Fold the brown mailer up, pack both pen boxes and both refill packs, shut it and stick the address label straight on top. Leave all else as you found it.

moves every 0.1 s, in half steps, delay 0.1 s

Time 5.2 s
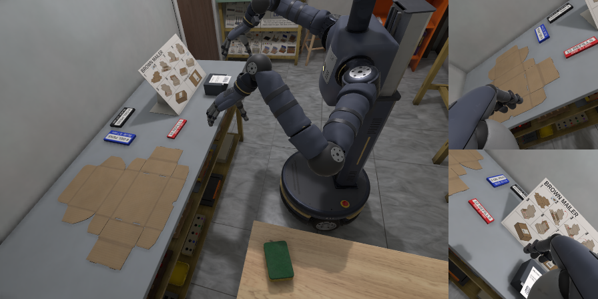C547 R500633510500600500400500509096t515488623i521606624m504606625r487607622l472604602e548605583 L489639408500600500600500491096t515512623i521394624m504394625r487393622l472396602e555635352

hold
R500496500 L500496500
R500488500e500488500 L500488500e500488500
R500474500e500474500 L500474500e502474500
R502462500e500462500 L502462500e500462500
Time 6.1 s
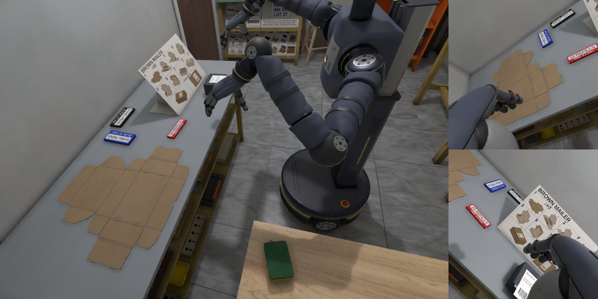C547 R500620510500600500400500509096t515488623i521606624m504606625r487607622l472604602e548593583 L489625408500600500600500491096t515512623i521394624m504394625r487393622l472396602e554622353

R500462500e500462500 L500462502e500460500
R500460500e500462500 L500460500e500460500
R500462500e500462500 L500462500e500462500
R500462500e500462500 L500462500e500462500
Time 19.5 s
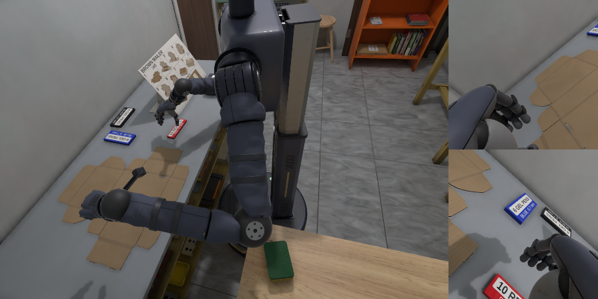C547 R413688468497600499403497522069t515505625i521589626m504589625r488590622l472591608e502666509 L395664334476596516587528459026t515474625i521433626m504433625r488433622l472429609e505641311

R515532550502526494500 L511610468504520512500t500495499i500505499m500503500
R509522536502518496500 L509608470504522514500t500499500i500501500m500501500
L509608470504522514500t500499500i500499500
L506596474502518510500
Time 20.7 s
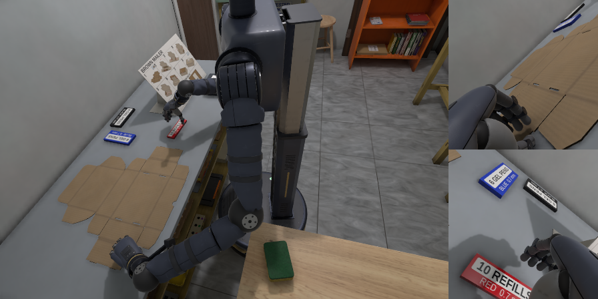C547 R416694477500600500407500537070t515504625i521589625m504589625r488590622l472591608e506666509 L398704323467590527569543442014t516465623i521435626m504436625r488434622l472432609e498653323

Lt498512503
Lt498513503
R496500498 Lt498514503
Lt498515503
R496500498 Lt498515503
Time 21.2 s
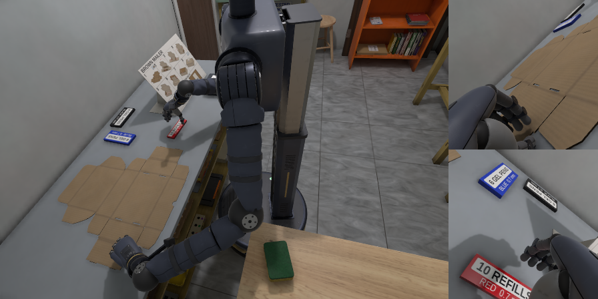C547 R416694477500600500407500537070t515504625i521589625m504589625r488590622l472591608e506666509 L398703323467590527569543442016t515467623i521435626m504436625r488434622l472432609e498653323

Lt498516503
Lt498517503
R498508498t500503500i500494500m500495500r500495500l500494501e498500508 Lt498518503
R496526498
R496542498500498498500i500494500m500495500r500495500l500495500 Lt498519502
R496544498t500503500i500495500m500495500r500495500l500496500 Lt498519502
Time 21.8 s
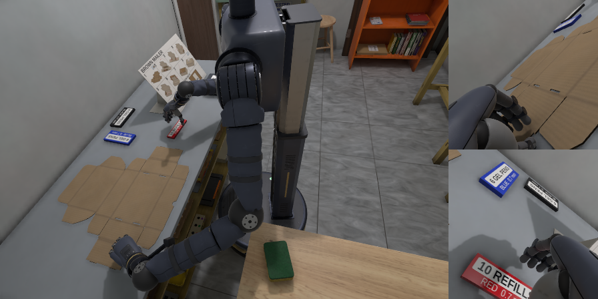C547 R416696477500600500407500537064t515506625i521585625m504585625r488586622l473586610e505666510 L398703324467590527569543442017t515468624i521435626m504436625r488434622l472432609e498653323

R496534498i500495500m500495500r500495500l500496500 Lt498520502
R498520498t500503500i500495500m500495500r500495500l500495500 Lt498520502
Rt500503500i500495500m500495500r500495500l500496500 Lt498521502
R498504498t500504500i500495500m500495500r500495500l500496500
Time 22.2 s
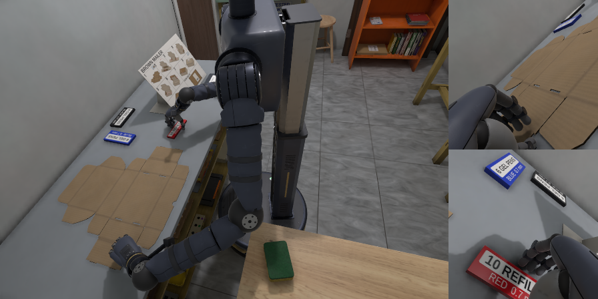C547 R416704477501600500407501537054t515510625i521578625m504579625r488579622l473580609e507666510 L398703324467590527569543442018t515468624i521435626m504436625r488434622l472432609e498653323

Rt500504500i500495500m500495500r500495500l500496500 Lt498522503
R498504498t500504500i500495500m500495500r500495500l500496500
Rt500505500i500495500m500495500r500495500l500496500 Lt497522503
Rt500505500i500495500m500495500r500495500l500496500 Lt497523502
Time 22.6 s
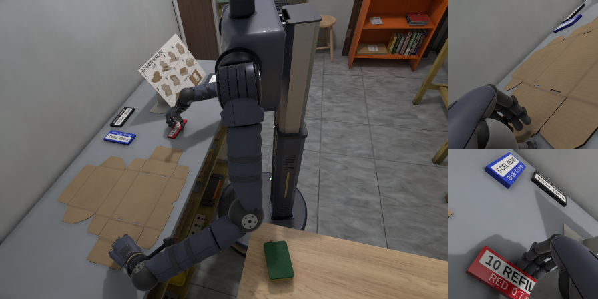C547 R415704477500600500407500537043t515514625i521572625m504572625r488573622l472575609e507666510 L398703324466590527569543442018t515469624i521435626m504436625r488434622l472432609e498653323

Rt500506500i500495500m500495500r500495500l500496500
Rt500504500i500499500m500499500r500494500l500494500
Rt500513498i500496499m500498499r500498500
Rt501522495i500492497m500496498r500497499
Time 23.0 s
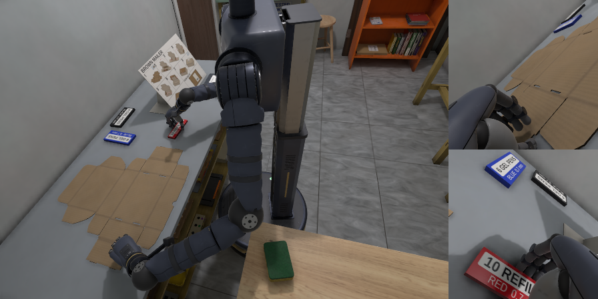C547 R415704477500600500407500537039t515515625i521569626m504569626r488569622l472570609e507666510 L398703324466590527569543442018t515469624i521435626m504436625r488434622l472432609e498653323

R498502498t501526494i500489497m500495498r500496499 Lt497523501
Rt501523495m500494498 Lt497524501
Rt500524495i499486497m500492498l500498500
Rt500524494
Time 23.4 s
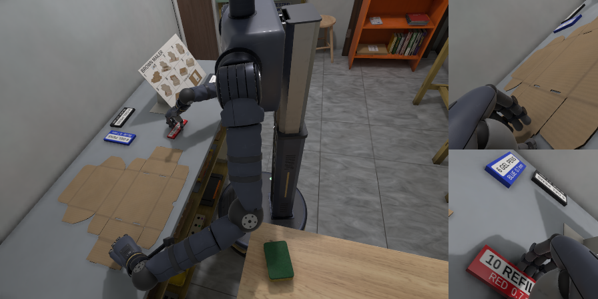C547 R415704477500600500407500537036t516518625i521569625m504569625r487569622l472566609e507666510 L398703324466590527569543442019t515470623i521435626m504436625r488434622l472432609e498653323

hold
R500502496500500500500
hold
hold
R502480496
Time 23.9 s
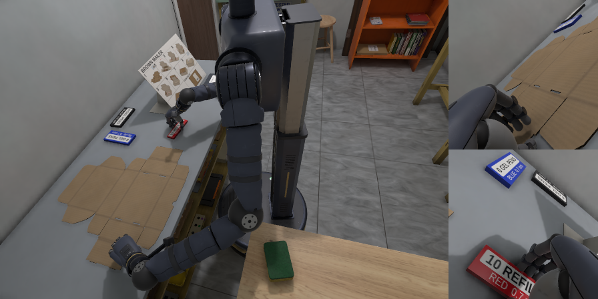C547 R416704477500600500407500537036t516518624i520569625m504569625r487569622l472565609e507666510 L398703324466590527569543442019t515470623i521435626m504436625r488434622l472432609e498653323

R508462500
R528466511
R554484521t499524494
R567494527e565474541
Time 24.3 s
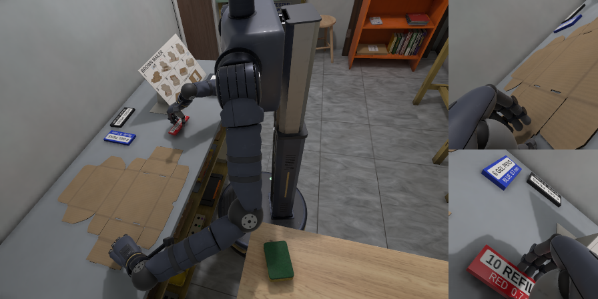C547 R420698479500600500407500537036t516518624i520570625m504569625r487569622l472565609e509665511 L398703324466590528569543442019t516470623i521435626m504436625r488434622l472432609e498653323

R569498529e569468543 Lt497523503
R569500529e571464539
R569502527500502500500e569460537
R560508521e561460531
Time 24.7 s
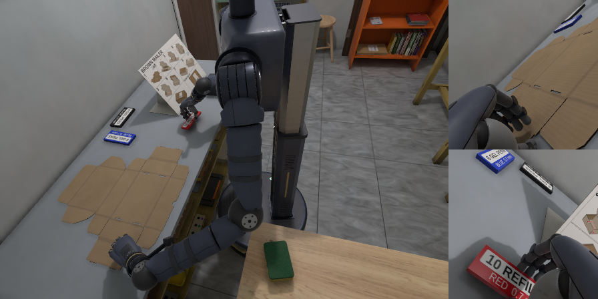C547 R438698486500600500407500537036t516518624i520570625m504569625r487569622l472565609e529656522 L398703324466590528569544442019t515470624i521435626m504436625r488434622l472432609e498653323

R546518517
R524526508t498524494r501495498 Lt497524501
R506530502
R498520498
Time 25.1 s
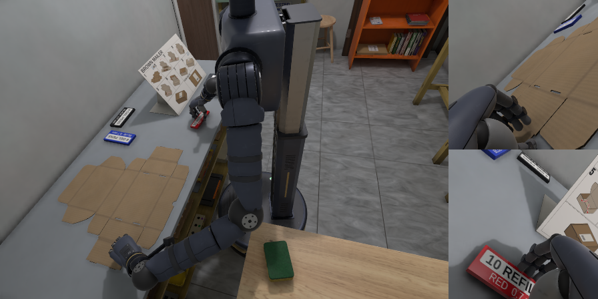C547 R445702489500600499407500537036t515518624i520569625m504569625r487569622l472565609e535651525 L398703324466590527569543442019t515470624i521435626m504436625r488434622l472432609e498653323

Rr500496499
hold
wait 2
Rt499518496i500490497m501494498r501497499
Rt499506499i500496499m500498499r500499500
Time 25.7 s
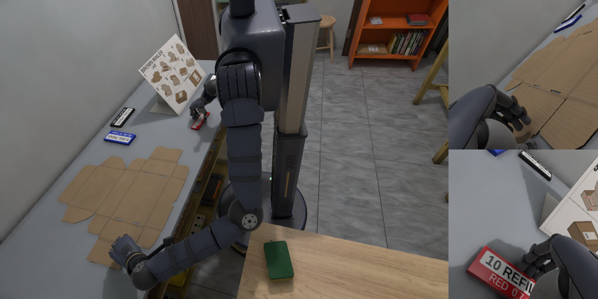C547 R445704489500600500407500538036t515518624i520569625m504569625r487569622l472565609e536652524 L398703324466590527569543442019t515470624i521435626m504436625r488434622l472432609e498653323

Rt500499500i500501500m500501500r500501500l500501500
Rt500499500i500503500m500503500r500502500l500503500
Rt500498500i500504500m500504500r500504500l500504500
Rt500497500i500504500m500504500r500504500l500505500
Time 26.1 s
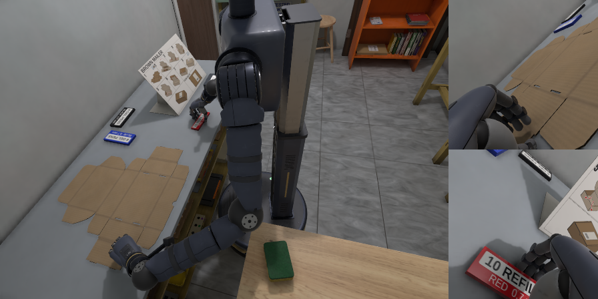C547 R445704489500600500407500538041t515516624i520571625m504572625r487571622l472567609e536652524 L398703324466590527569543442019t515470624i521435626m504436625r488434622l472432609e498653323

Rt500493500i500510500m500510500r500511500l501513500
Rt500497500i500508500m500508500
Rl500510500
Rl500505500
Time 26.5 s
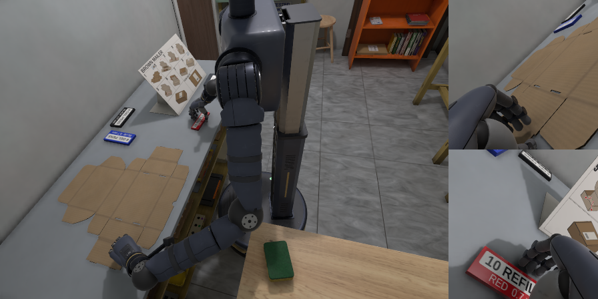C547 R445704489500600500407500538055t515511624i520581625m504581626r487582622l473581610e536652524 L398703324466590527569543442019t515470624i521435626m504436625r488434622l472432609e498653323

Rt500501500
hold
R498496498
R498474498
R496452494
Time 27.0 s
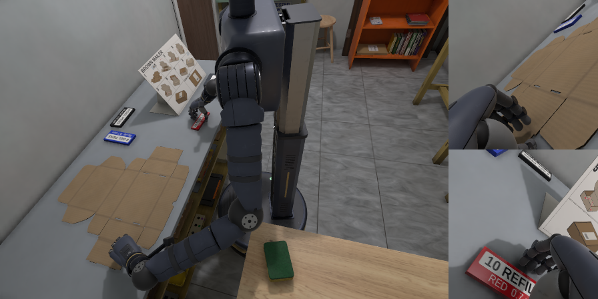C547 R445702489500600499407500538054t515512624i520581625m504581626r487582622l473584610e536651524 L398703324466590527569543442019t515470624i521435626m504436625r488434622l472432609e498653323

R480446482502496502500
R461454465502492506500
R443468449502488510500
R431480437504486514500e437540467
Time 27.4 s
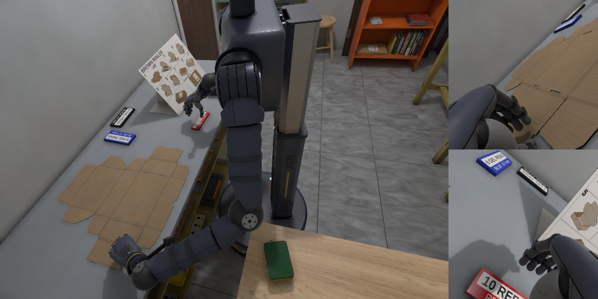C547 R439693484496600500406497534054t515512624i520581625m504581626r487582622l473584610e531655523 L398703324466590527569543442019t515470624i521435626m504436625r488434622l472432609e498653323

R425486433504486514500
R425486435502486514500 Lt498524502
R427486435502486514500
R431486439502486514500
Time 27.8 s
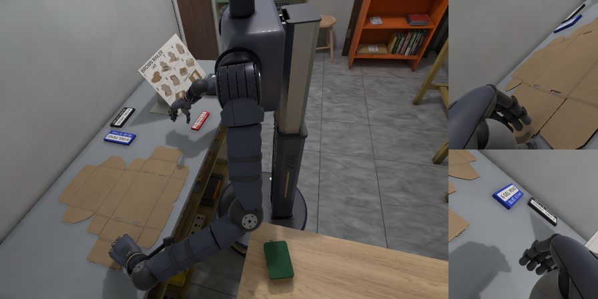C547 R423689471486599501404486523054t515512624i520581625m504581626r487582622l473584610e517663514 L398703324466590527569543442019t515470624i521435626m504436625r488434622l472432609e498653323

R457492459
R484498486500496504500
R498500498
R500500498500500500500
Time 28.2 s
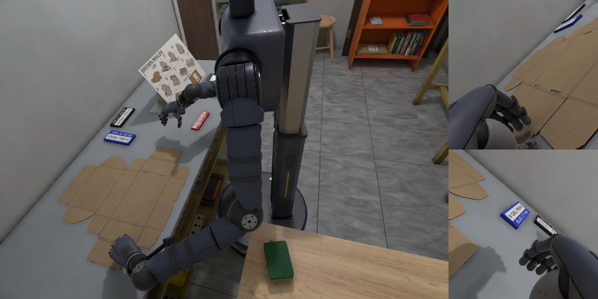C547 R415688464480598501404480518054t515512624i520581625m504582626r487582622l473584610e509666509 L398703324466590527569543442019t516470624i521435626m504436625r488434622l472432609e498653323

Lt497523502
R498500498
R492502494t500505500i501496500m500495500r500496500l500498500
R469510471500494506500t500512500i501488500m500488500r500488500l500490500 L504514498
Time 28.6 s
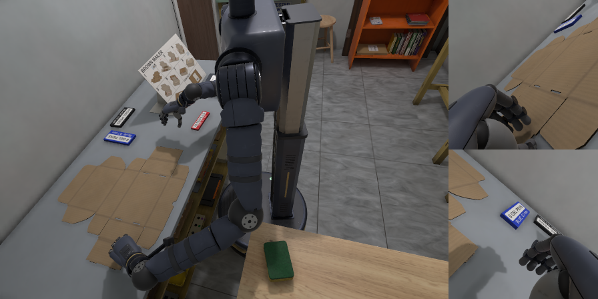C547 R415688464481598501404481518053t515513624i521580625m504581626r487581622l473583610e509666508 L398703324466590527569543442019t515470624i521435626m504436625r488434622l472432609e498653323

R441516447502488512500t500512500i500488500m500488500r500488500e454508477 L504508498
R429520435504486514500t500511500i500488500m500488500r500488500l500491499e445508471 L504508496
R427520435502486514500t500503500i500495500m500494500r500494500l500492499 L504510496
R429520437502486514500t500503500i500496500m500496500r500496500l500496500 Lt498519501
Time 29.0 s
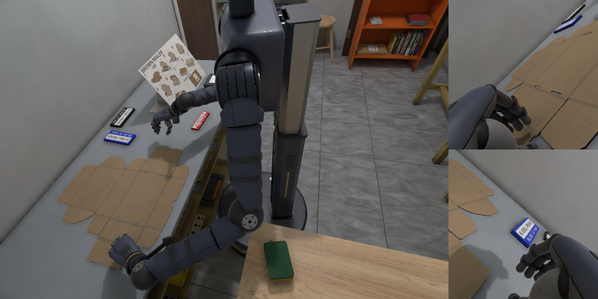C547 R401692451471596501405471508025t515526625i521566625m504566626r487567622l473571609e498668502 L398702324467590528569543442023t515474625i521435626m504436625r488434622l472432609e499652323

R429520435502484514500l500496500e428496485 Lt498518501
R429522435502484514500t501509498i500495499m500497499e424492489 Lt498517501
R431524441502486514500t501503499i500498499m500499499e438492475 Lt498516501
R445528451500488512500t500501500i500501500m500501500 Lt498515501
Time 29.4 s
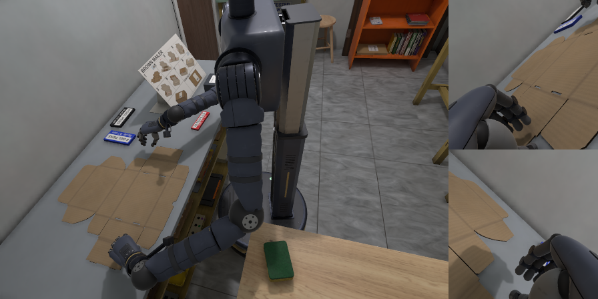C547 R387696439463593499407463498018t515530624i521563625m504563625r487565622l473567609e486667499 L398702324467590527569543442024t515475625i521435626m504436625r488434622l472432609e499653323

R463532465500492508500 Lt499514501
R482532482500496504500 Lt499513501
R494528494 Lt499512501
R500518500
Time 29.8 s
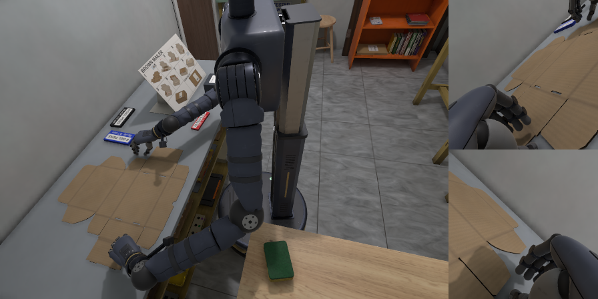C547 R380702433458591497409458494021t515529624i521565625m504565625r487565622l473567609e480666493 L398702324467590527569543442023t515474625i521435626m504436625r488434622l472432609e499652323

Lt499511501
R500506500
Rt500498501 Lt499510502
R500504498t500497501 L502510502
R506504486 L496508514t499510502
R512502474 L490506524t499509501
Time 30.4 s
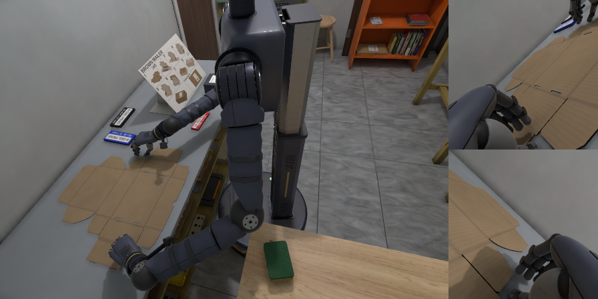C547 R380703433458591497409458494019t515531624i521565625m504565625r487565622l473567609e481666492 L398702324467590527569543442023t514474625i521435626m504436625r488434622l472432609e499652323

R510502480t501496501 L492510522t501506500
L496512514t503501500
R496504508500496500500t501496501 L508512518502498498500t504499500
R494504518500490500500 L518512526502496500500t504497500
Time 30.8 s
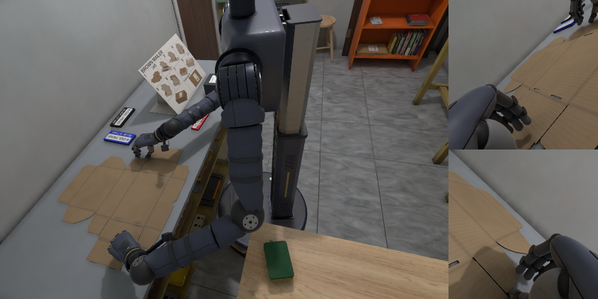C547 R382702430458591497409458494020t514530624i521565625m504565625r487565622l473567609e481667490 L397701326467591527569542442029t511479625i521435626m504436625r488434622l472432609e499653323

R491504528500486500500t500496500 L525510534502494500500t505498500
R489504532500482500500 L531506541502492500500t505499500
R487504536500480500500t497496500 L535506547500492500500
R487504538500480500500t497496501 L537504551500492500500t505501501
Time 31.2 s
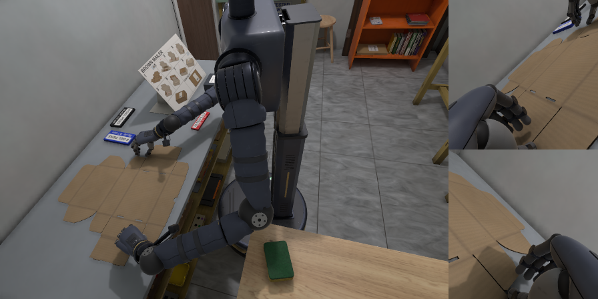C547 R381703434458591493411458485020t517529624i521565625m504565625r487565622l473567609e480665499 L401702333466590526572543445022t514473624i521435626m504436625r488434622l472432609e507654326

R487504538500478500500 L539504553502490500500
R487504538500476500500 L539504553502490500500t504501501
R487504538500478500500t498495501 L539504555500492498500
R489504536500478500500 L537504555500492498500
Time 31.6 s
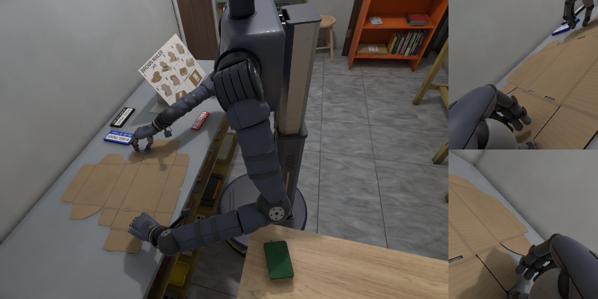C547 R378702442460590485415457469020t515529624i521565625m504565625r487565622l473567609e474659515 L410702344464590523576543450020t515470625i521435626m504436625r488434622l472432609e521655332

R491504532500478498500 L535504551502492500500t503503500
R491504530500482498500 L533502547502492500500
R492504526500486500500 L527502541500494500500
R494504520500488500500 L521502534500494500500t502504501
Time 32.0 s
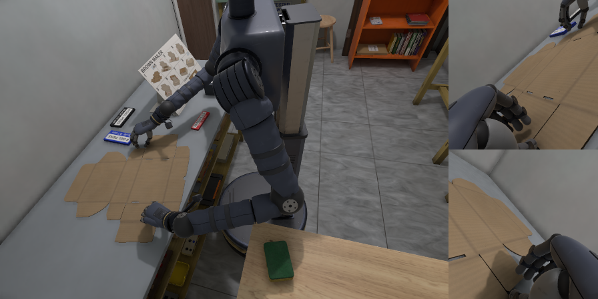C547 R376702448463591480420458457021t515529624i521565625m504565625r487565622l473567609e468651525 L417703354463590521578543455020t516470624i521435626m504436625r488434622l472432609e530655338

R496504512500492500500 L512502520
R498502508 L506500508t501504501
R496492506 L506490498
R490472510t500496501 L510472494
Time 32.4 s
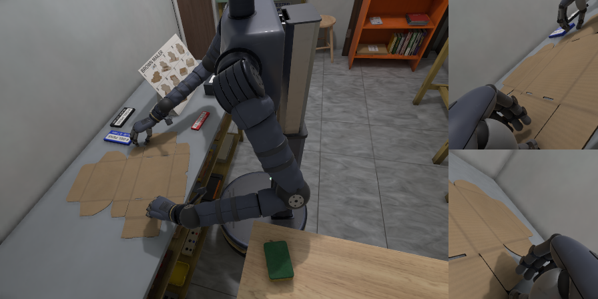C547 R375702450464591478422458453021t514528625i521565625m504565625r487565622l473567609e466649528 L420702357463591520579543457020t517471624i521435626m504436625r488434622l472432609e533655340

R486440512t500499500 L512440490t499500500
R486422514t501503499 L514422488t498498500
R492444508 L510444492
Lt499498500
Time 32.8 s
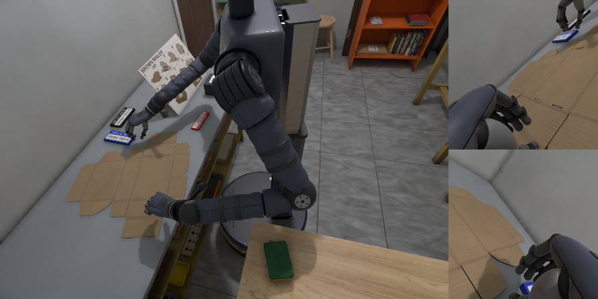C547 R372690453463590478422457453023t514527625i521565625m504565625r487565622l473567609e462642533 L422690355462590520579543456022t516473625i521435626m504436625r488434622l472432609e537650335

hold
R498500500t500501500
L500500500
Rt500496501i499506502m500496498r500499499
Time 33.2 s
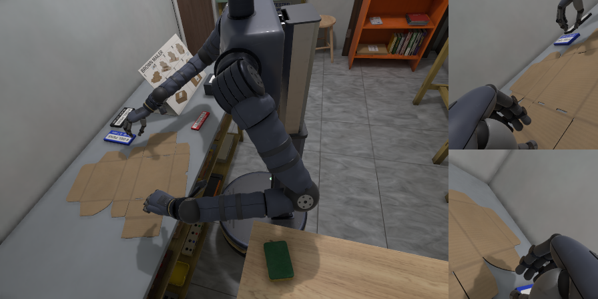C547 R372689453464591478422458453021t515529624i521565625m504565625r487565622l473567609e462642533 L423689355463591520579543457021t515471625i521435626m504436625r488434622l472432609e537650335

Rt500483503i498519503m501485486r501489493l501495499
Rt500473502i496530501m502478466r502475473l505479488
Rt500466498i495530497m502483460r502477458l507471468
Rt500474496i496522495m501495470r501489459l505480458
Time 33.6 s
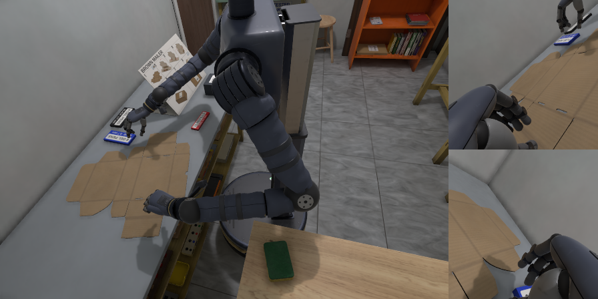C547 R372689453464591478422458453038t515513627i519584628m505549609r489551612l474558606e462642533 L423689355463590520579543457020t515471625i521435626m504436625r488434622l472432609e537650335

Rm501500485l501494468
Rm500500494r501500491
Rm500500495r500500498l500500496
Rt501500500r500500498l500500498
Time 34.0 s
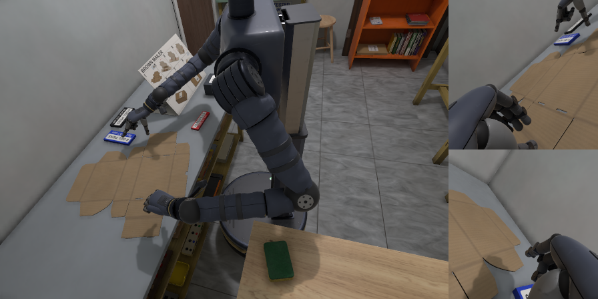C547 R372689453464591478422458453070t514488623i515603625m506543577r490540571l479539563e462642533 L423689355463590520579543457020t515471625i521435626m504436625r488434622l472432609e537650335

Rm500501498r500501496l500501497
Rl500501497
Rr500500498
Rr500500499 Lt500503500i500496501m500502499r500501500
Lt499514502i498484503m500512489r500507497l501504499
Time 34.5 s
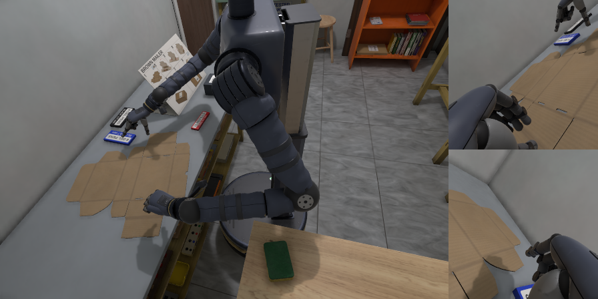C547 R372689453464591478422458453070t515488623i515603625m506544574r490540567l478540560e462642533 L423689355463590520579543457020t515471625i521435626m504436625r488434622l472432609e537650335

Lt499528501i496470501m501519472r502523479l504517491
Lt500535498i495467497m502519461r502524460l507528474
Lt501527496i496476495m501506466r503515454l506523458
Lm501501481r501502470l502510462
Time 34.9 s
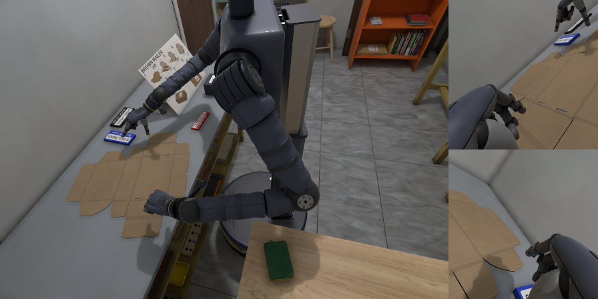C547 R372689453464591478422458453070t515488623i515603625m506544574r490540566l478539560e462642533 L423689355463590520579543457058t515502625i517402626m506457590r490460590l478457591e537650335

Lm500501492r500499485l500500479
Lm500501495l500499493
Lt500501500m500500496
Lr500500499l500500499
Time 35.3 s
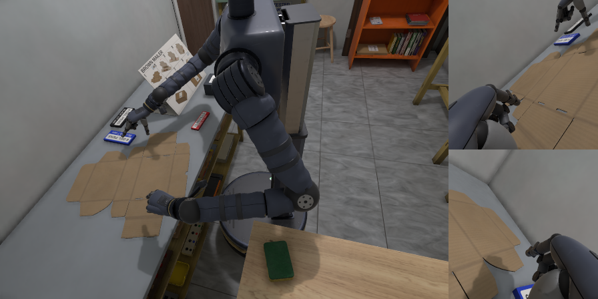C547 R372689453464591478422458453070t515488623i515603625m506544574r490540566l478539560e462642533 L423689355463590520579543457071t515512623i515394624m506457576r490460567l479461561e537650335

Lr500500499
hold
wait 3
R502492502510486486500t500511501i500493501 L454496495496508494500t500488502i500513502
R506486506520472474500t500516500i500488501 L410492490490516486500t500484500i500518498
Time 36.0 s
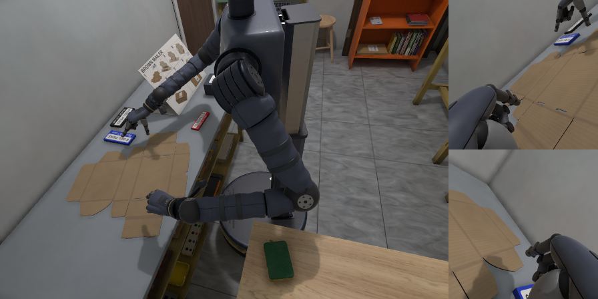C547 R373688453468592479423462449066t515491624i515601625m506544574r490540566l478539560e458637535 L419689355464591520579541454067t515510623i515398624m506457574r490460566l479461560e532651333

R502484514525468470500t500515498i500490500e406364522 L392492488488516484500t500485498i500516496e365516447
R504488514525468470500t500511492i500495498e418372504 L398494488488516484500t500489492i500513486e369508464
R504486514516480480500t500512484i500493489e448416495 L400490490488516486500t500488484i500509485
R504492506506492490500t500509486i500488482 L398488488488516486500i500503493
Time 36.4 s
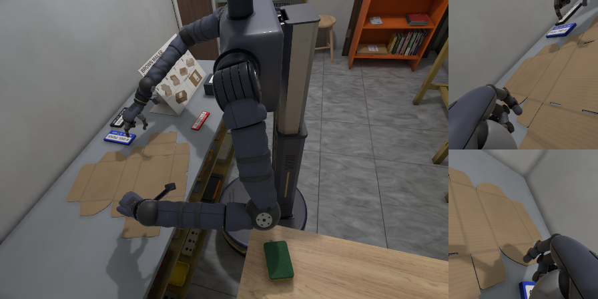C547 R374686455488599489430484430043t516508619i515590625m506544574r490540566l478540560e445617537 L400688352477596516577528443039t516492619i515419615m506457574r490460566l479461560e510653325

Rt499503499i500493496 L396488488488516486500i501501495
Rt500500498i500501498 L396488490488516486500t499498500i500503499l500500499
Rt500501499i500500499 L428492495492512490500t500500499i500501498
Rt500507496i501492494m500500498r500500498l501500498 L472494497t500500499i500500499
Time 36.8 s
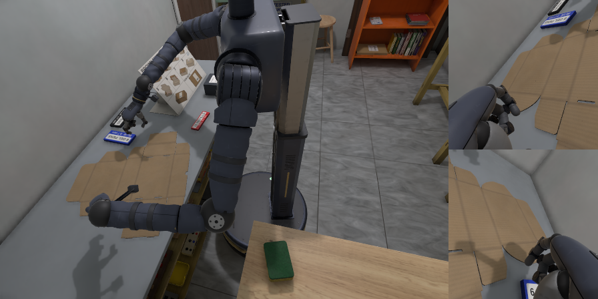C547 R375686456491599490431487429033t516515610i515581614m506544574r490540566l478540560e442613537 L377686350490599510571514431030t515485609i516422608m506457574r490460566l478461559e475648323

Rt500500499i500500498m500500499r500499500l501500500
Rt500501499i500501500r500499500 Ll500500501
Rt501505498i501496499m500500499r500500498l500500499
Rt500499500i500500499m500500501r500501500l500500501
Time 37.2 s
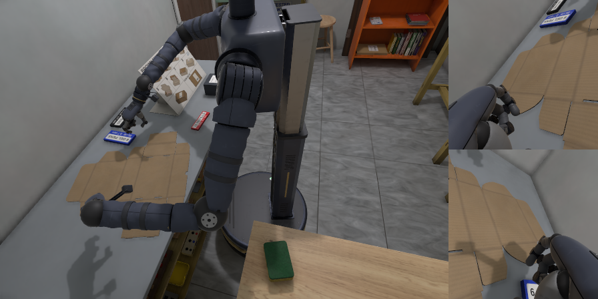C547 R375685456491599490431487429029t516517608i515579612m506544573r490540566l479539559e442613537 L377686349490599510571514431030t516485607i516422607m506457574r490460566l478461560e475648323

Rt500504498i500496497m500500499r500501499l500500499
R500500502t500496500i500503497m500500501r500500501l500500501 L498500502
Rm500500501r500500501
R500498502
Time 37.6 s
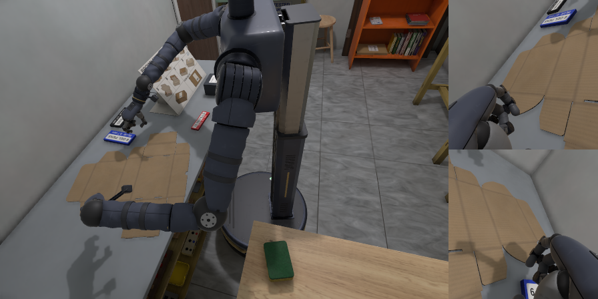C547 R375686456491599490431487429026t516518607i516576608m506544573r490540565l479540559e442613537 L377686350490599510571514431030t516485607i516422607m506457574r490460566l478461560e475648324

L500500500
hold
Re506510502
Re516530502
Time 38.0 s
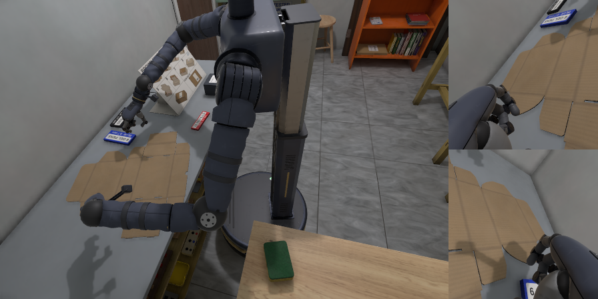C547 R375685456491599490431487429030t516516607i516578608m506544574r490540566l479540559e442613537 L377686350490599510571514431030t516485607i516422607m506457574r490460566l478461560e475648324

R502502500e524544500
Re526550496
Re528552495
Re528554491
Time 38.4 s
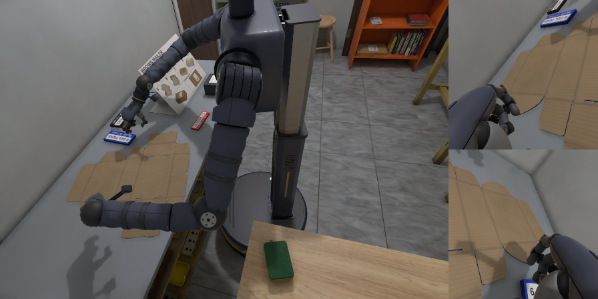C547 R375686456491599490431487429030t516516607i516578608m506544574r490540566l479540559e448624536 L377686350490599510571514431030t516485607i516422607m506457574r490460566l478461560e475648324

Re528552487
Re528552483
Re528552479
Re528552475
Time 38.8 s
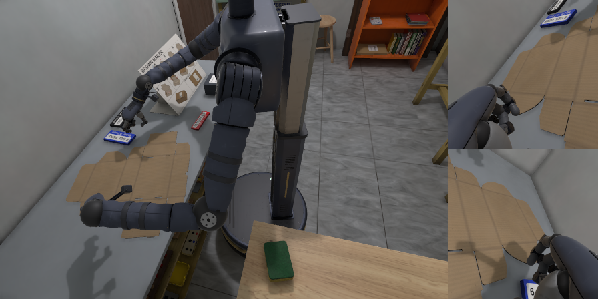C547 R375686456491599490431487429030t516516607i516578608m506544574r490540566l479540559e454635532 L377686350490599510571514431030t516485607i516422607m506457574r490460566l478461560e475648324

Re527552468
Re527552464
Re527550459
Re527548455
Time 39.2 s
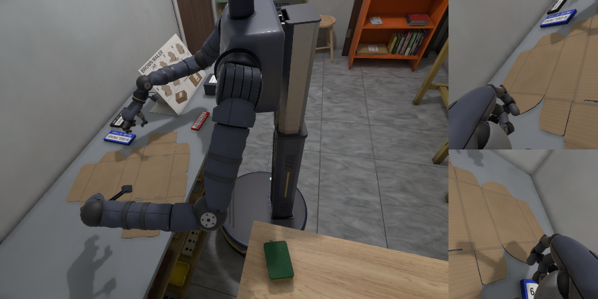C547 R375686456491599490431486429030t516516607i516578608m506544574r490540566l479540559e458644527 L377686350490599510571514431030t516485607i516422607m506457574r490460566l478461560e475648324

Re525546448
Re523540446
R500500500e515524464
Re506510486
